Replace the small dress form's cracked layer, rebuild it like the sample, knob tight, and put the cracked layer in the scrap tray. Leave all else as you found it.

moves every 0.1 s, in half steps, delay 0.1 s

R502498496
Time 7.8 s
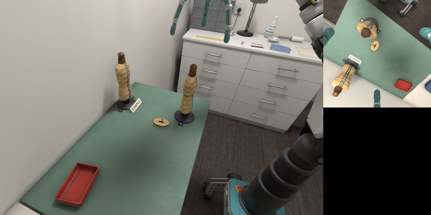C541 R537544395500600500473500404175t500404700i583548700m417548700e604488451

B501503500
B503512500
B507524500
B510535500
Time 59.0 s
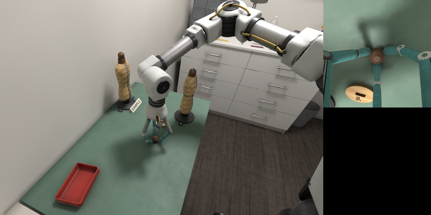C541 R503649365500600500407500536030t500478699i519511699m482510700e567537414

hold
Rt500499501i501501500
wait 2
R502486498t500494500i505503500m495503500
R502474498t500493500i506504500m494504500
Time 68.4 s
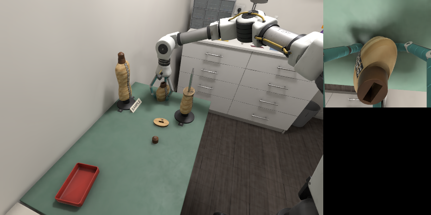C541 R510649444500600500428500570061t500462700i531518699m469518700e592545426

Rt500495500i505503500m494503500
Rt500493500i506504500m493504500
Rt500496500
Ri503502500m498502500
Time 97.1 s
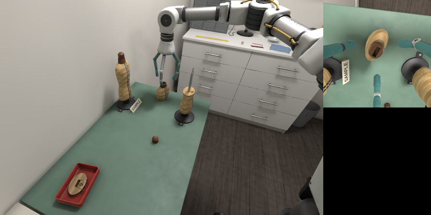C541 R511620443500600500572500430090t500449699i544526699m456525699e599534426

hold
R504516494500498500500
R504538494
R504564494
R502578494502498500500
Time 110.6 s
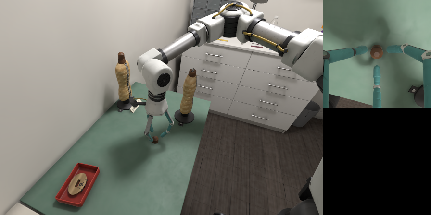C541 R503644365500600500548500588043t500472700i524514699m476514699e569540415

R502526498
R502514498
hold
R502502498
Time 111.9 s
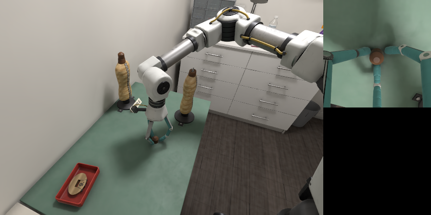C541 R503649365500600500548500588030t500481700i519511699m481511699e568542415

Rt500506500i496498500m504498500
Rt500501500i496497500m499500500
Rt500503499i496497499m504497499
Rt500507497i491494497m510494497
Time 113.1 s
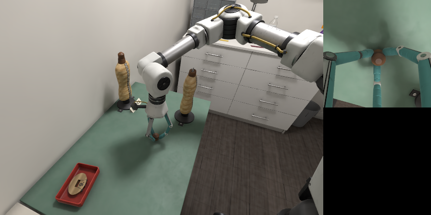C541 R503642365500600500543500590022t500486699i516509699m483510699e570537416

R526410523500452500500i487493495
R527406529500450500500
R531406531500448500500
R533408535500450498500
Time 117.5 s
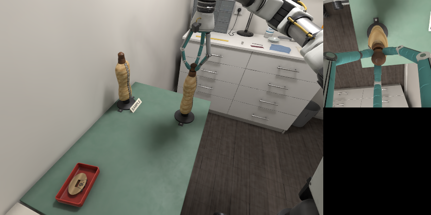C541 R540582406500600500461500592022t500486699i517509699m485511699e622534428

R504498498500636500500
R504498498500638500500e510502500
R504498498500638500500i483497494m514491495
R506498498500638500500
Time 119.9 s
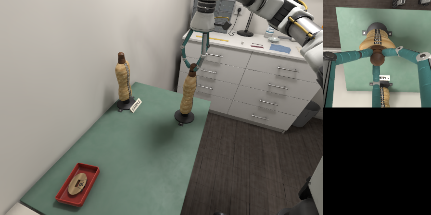C541 R540582407499600500421500439022t500485699i514509698m482508699e623533428

R502496492500506500500
hold
hold
hold
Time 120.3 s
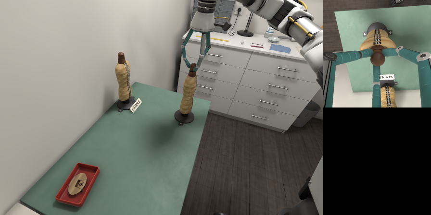C541 R540582407499600500419500441022t500485699i514509699m482509699e622533428

Rt500505498i494497498m509498497
Rt500501500i500500501m501500500
Rt500499500i501501500m499500500
R500498494t500498500i502501500m499501500
Rt500498500m499501500
R500498496t500498500i503502500m499502500
Rt500497500m498502500
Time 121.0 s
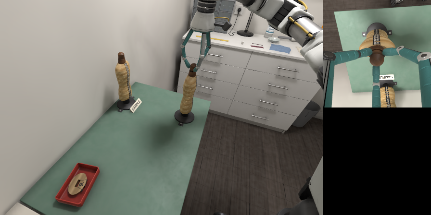C541 R540582406500600500419500441028t500482700i516510699m479510699e622533428

Ri501501500
Rt500496500i501500500m500501500
Ri501500500m502500500
R502498498500476500500i502500501
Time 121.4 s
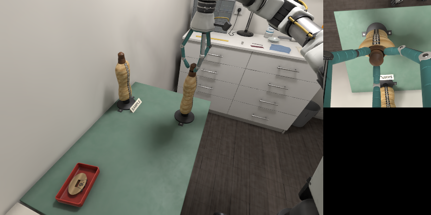C541 R540582406499600500419500441033t500477700i518512699m478512699e622533428

R502498498500434500500
R502498498500396500500e506498498
R502496496500374500500
R502496496500364500500
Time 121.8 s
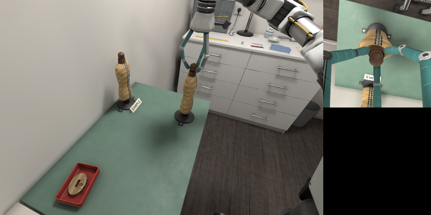C541 R540582406500600500455500411034t500477700i520512700m480511699e623533428

R502496496502362500500
R502498498502360500500
R500498498502360500500
R502498496500360500500
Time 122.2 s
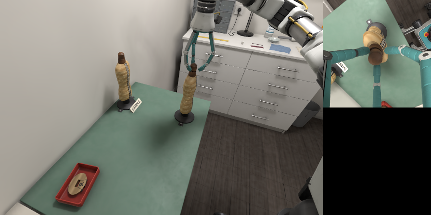C541 R540582406500600500531500405034t500477700i520512700m480511699e622534428

R500496496500360500500e506500500
R502498496500362500500
R502496496500362500500
R502498496500360500500
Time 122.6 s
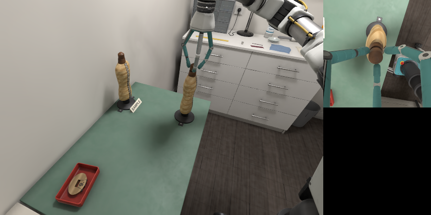C541 R540582406500600500589500455034t500476700i520512700m480511699e622533428

R502498498500360500500
R502498498500360502500
R502496498500360502500e510504500
R502496496502360502500
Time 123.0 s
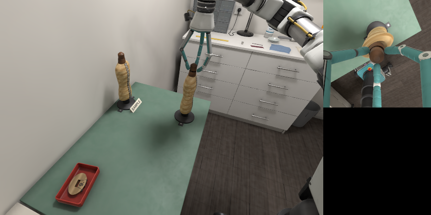C541 R540582406500600500595500532034t500476700i520512700m480511699e622534428

R500496496502360500500
R500498496502360500500
R500498498500362500500
R502498498500362500500
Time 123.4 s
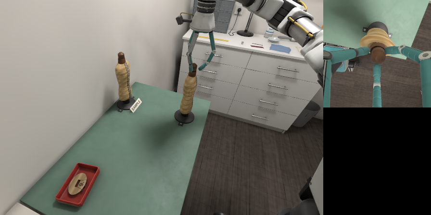C541 R540582406500600500544500590034t500476700i520512700m480511699e622534428

R502498498500362500500e508504500
R502496496500360500500
R502496496500360500500
R502498496500360500500
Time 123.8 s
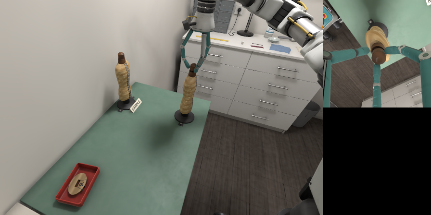C541 R540582406500600500467500595034t500476700i520512700m480511699e622534428

R502498498500360500500
R500498498502376500500e504498498
R496498500502402500500
R494496500500436500500
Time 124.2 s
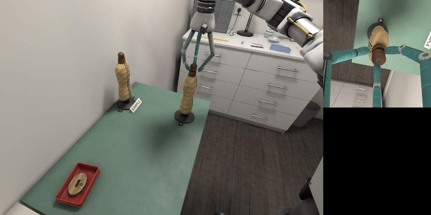C541 R540582406500600500414500550034t500476700i520512700m480511699e622534428

R496496500500466500500
hold
hold
Rt500506500i495497500m504498500
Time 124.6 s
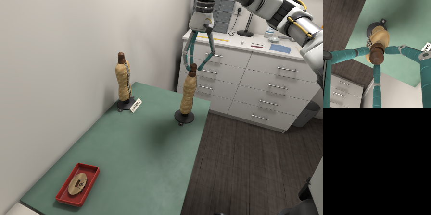C541 R539582407500600500407500537034t500476700i520512700m480511699e622534428

hold
Rt500506500i495497500m504498500
Rt500501500i495497500m504498500
Ri499499500m501500500
Rt500506498i494496498m505497498
Rt500511496i489494495m510494496
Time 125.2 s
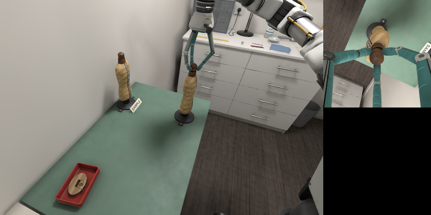C541 R539582407500600500407500537023t500482700i515509700m484509699e621533428

Rt500514496i485492494m514492495
R502498496500524500500t500513496i486492494
R502498498500568500500m513492495
R502498498500606500500m513491495
R500498498500630500500
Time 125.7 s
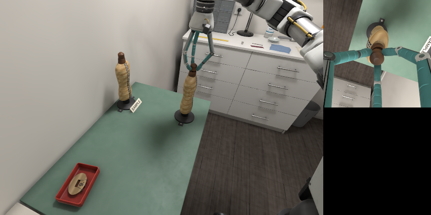C541 R539582407500600500422500562022t500483699i514508699m485510699e621534428

R502496496500640500500
R502496496500642500500e506502500
R502496496500644500500
R502496496500644500500
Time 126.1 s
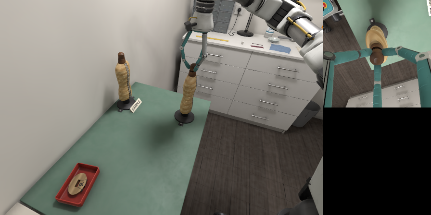C541 R539582407500600500489500599022t500483699i515508699m485510699e621534428

R502496496500644500500t500511497i485492495m512489495
R502496496500644500500e510500500
R502496496500644500500
R502496496500642500500
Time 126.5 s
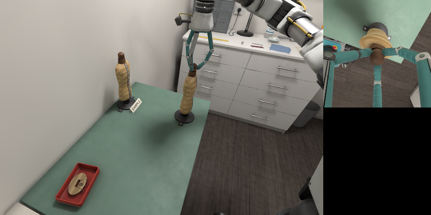C541 R539582407500600500565500576022t500483699i515509700m485510699e622533428

R502498496500642500500
R500496496500644500500
R500496496502644500500e508500500
R500496496500644500500
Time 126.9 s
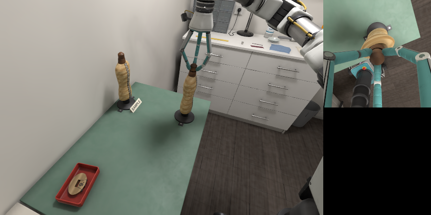C541 R539582407500600500600500506022t500483699i515509700m485510699e622534428

R500496494500644500500
R500496496500644500500
R500496496500644500500i485493494m511488495
R500496496500644500500e506496498
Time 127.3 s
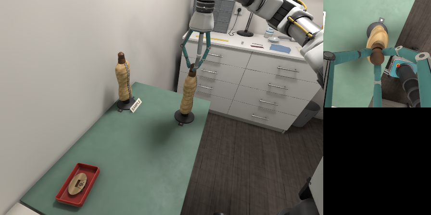C541 R539582407500600500573500432022t500483699i515509700m485510699e622533428

R500496496500644500500
R500496496500642500500
R500496496500642500500
R500496496500644500500
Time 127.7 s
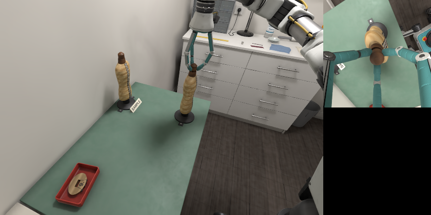C541 R539582407500600500501500400022t500482699i514509699m484509699e622533428

R498496496500644500500
R498496496500644500500
R500496496500620500500e506500500
R500496498500576500500
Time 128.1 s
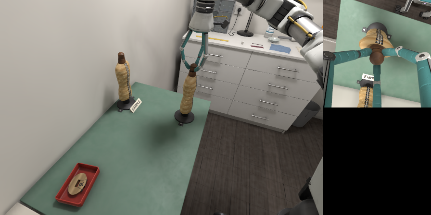C541 R539582406500600500430500429022t500482699i514509699m484509699e622533428

hold
R500496498
hold
hold
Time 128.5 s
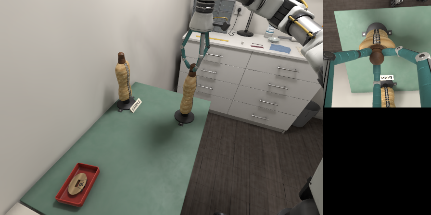C541 R539582406500600500420500441022t500482699i514509699m484509699e622532428

Rt500509497i489494496m509492496
Rt500503499i496498499m503497499
Rt500499500i501500500m499500500
Rt500499500i501501500m499501500
Rt500499500i501501500m498501500
Rt500498500i501501500m498501500
Rt500496500i503502500m497502500
Rm498501500
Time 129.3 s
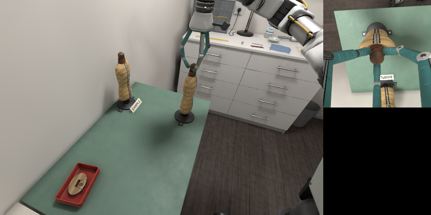C541 R539582407500600500420500440029t500478700i517510700m481510699e622532428

Rt500498500
Ri501501500
R502498496500494500500i501500500m499501500
R502498496500458500500i501500500
R502498496500414500500
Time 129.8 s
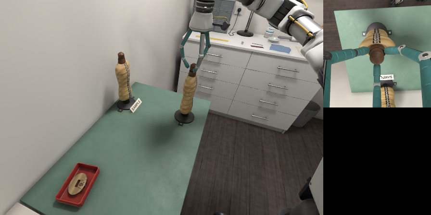C541 R539582407500600500421500439034t500476700i520512700m480511699e622532428

R502496496502382502500
R502496498502368502500
R502498498500362500500e506504500
R500498498500360500500
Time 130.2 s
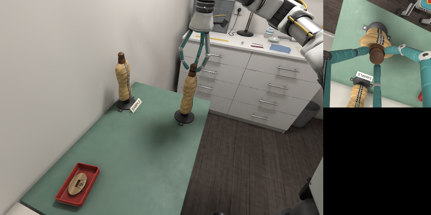C541 R539582407500600500473500404035t500476700i520511700m479512699e622533428

R500498496500360500500
R500496496502360500500
R502496496502362500500
R502496496502362500500e506502500
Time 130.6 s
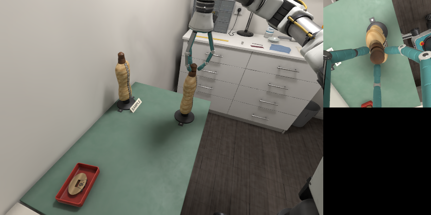C541 R539582407500600500550500413035t500476700i520511700m479512699e621533428

R502498498500360500500
R502498498500360500500
R502498498500360500500
R502498496500360500500
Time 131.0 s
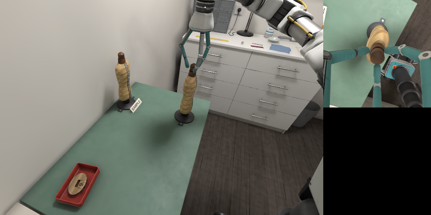C541 R539582407500600500597500474035t500476700i520511700m479512699e622533428

R502498496500360500500e506504500
R502496496500360500500
R500496498500362500500
R500496498500362500500
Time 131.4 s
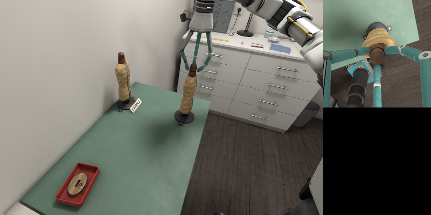C541 R539582406500600500586500550035t500476700i520511700m479512699e621534428

R500498498500360500500e506502500
R502498496500360502500
R502498496500360502500
R502498496500360500500
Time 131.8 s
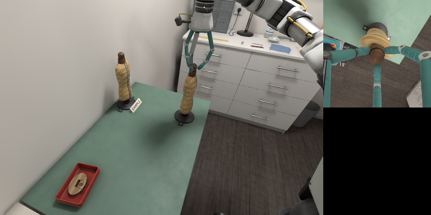C541 R539582407500600500525500597035t500476700i520511700m479512699e622534428

R502498498500360500500
R502496498502360500500e504498498
R502496498500362500500
R502496496500366500500
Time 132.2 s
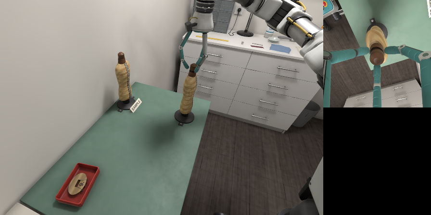C541 R539582407500600500449500586035t500476700i520511700m479512699e622534428

R500498496500390500500
R500498496500418500500
R502498496500452500500
hold
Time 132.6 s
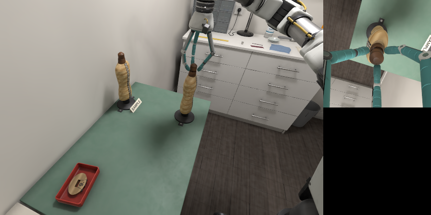C541 R539582407500600500409500542035t500476700i520511700m479512699e621534428

hold
Rt500503500i497498500m502499500
Rt500506500i495497500m504498500
hold
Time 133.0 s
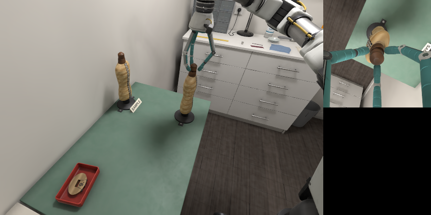C541 R539582406500600500407500537032t500478700i519511700m480511699e621534428

Rt500506500i495497500m504498500
Rt500501500i499500500m504498500
Rt500502499i498499499m501499500
Rt500506498i492496497m506496498
Rt500511497i487492495m511493496
R500496498500506500500t500509497i489493496m510494496
R500496498500544500500
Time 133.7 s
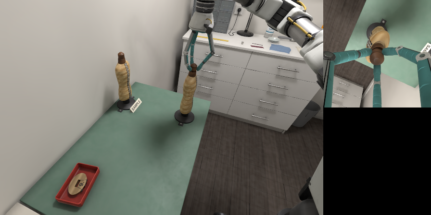C541 R539582406500600500407500537023t500483700i515509700m484509699e621534428

R500496498500588500500m509495497
R500496496502622500500i489495496m508495497
R502496496502636500500e508500500
R502496496500642500500
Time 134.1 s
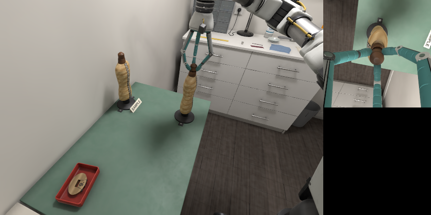C541 R539582407500600500434500576023t500482699i515508699m484510699e621534428

R502496498500644502500
R502496498500644502500
R502496496500644500500
R502496496500644500500e504496498
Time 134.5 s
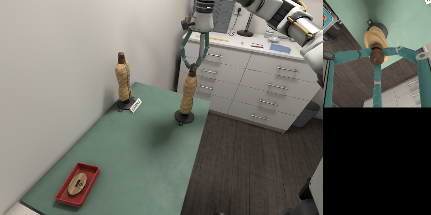C541 R539582407500600500509500600023t500483699i515509699m484510699e622534428

R502496496500644500500
R502496496500642500500
R502496496500642500500
R502496496500644500500i488493496m508493497
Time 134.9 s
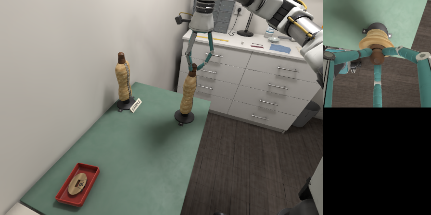C541 R539582407500600500578500562023t500483699i516509699m485510699e622533428

R502496496500644500500
R502496496500644500500i487493496m508492497e506502500
R500496496500644500500t500509498
R500496496500644500500m509493497
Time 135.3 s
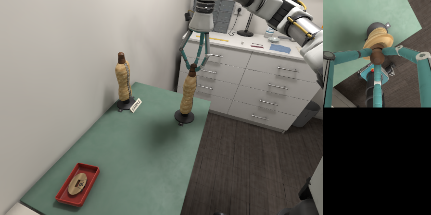C541 R539582407500600500599500486023t500482699i516508699m485509699e622533428

R500496496500644500500
R500496496500642500500t500510497i485492495m511492496e508500500
R500496496500642500500t500511496i483492494m511491495
R500496496500644500500
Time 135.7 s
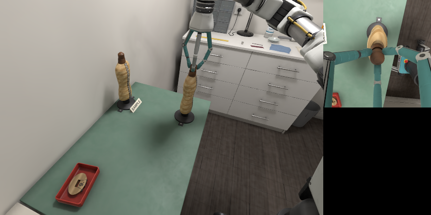C541 R539582407500600500558500418023t500483699i516509700m485510699e622533428

R500496496500644500500
R500494496500644500500
R500494496500644500500e508502500
R500494496500644500500
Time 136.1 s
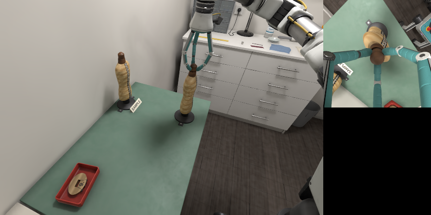C541 R539582407500600500481500402022t500483699i516509700m485509699e622533428

R500494496500636500500
R500496496500598500500
hold
R500494496500522500500
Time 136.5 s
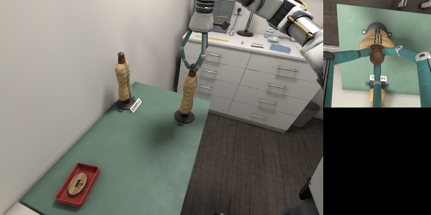C541 R539582407500600500423500436022t500482699i515509700m485509699e622533428

hold
Ri485491494m511492496
hold
hold
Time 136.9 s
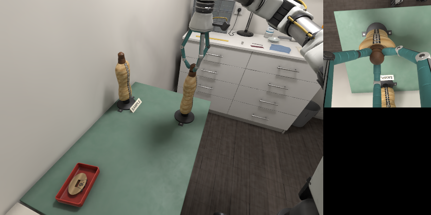C541 R539582407500600500420500441023t500482699i516508700m485509699e622533428

Rt500506498i492496497m506496498
Rt500501500i500501500m501500500
Rt500499500i501501500m499501500
Rt500499500i501501500m499501500
Rt500498500i502501500m498501500
Rt500498500i502501500m497501500
Rt500497500i502501500
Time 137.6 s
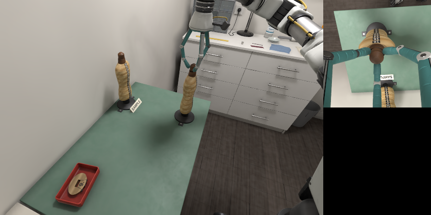C541 R539582406500600500420500441029t500479700i518510700m482510699e621533428

Rt500499500i503502500m498501500
Rt500499500
Ri501501500m499501500
R502498498502476500500
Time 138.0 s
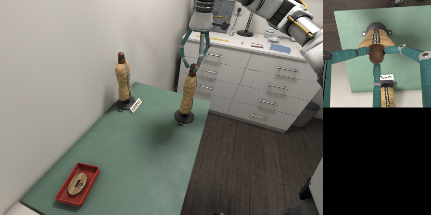C541 R539582406500600500420500441034t500477700i521512700m481511699e621533428

R502498498502434502500e508498498
R502498496500396502500
R502498496500374500500
R502498496500364500500
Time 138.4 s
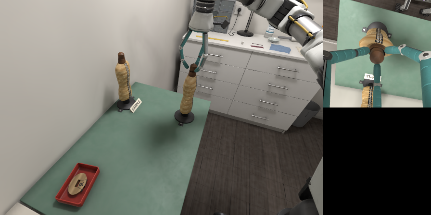C541 R539582406500600500455500411034t500477700i521512700m480512699e622532428

R502498498502362500500
R502496498500360500500
R502496496500360500500
R502496496500360500500e504502500
